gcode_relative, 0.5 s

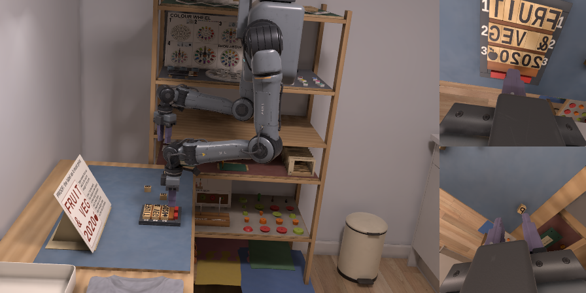R 400 -268 201, 0 0 -100, 82 -57 0, 33. L 317 110 75, 0 0 -100, 6 -100 0, 0. Base. Camera 162 1800 920, -1 -94 -33, -100 -2 8

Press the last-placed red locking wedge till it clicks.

T2 G91 G1 X-17.8 Y22.3 Z-16.0 A0.0 B0.0 C-0.5 S0.0
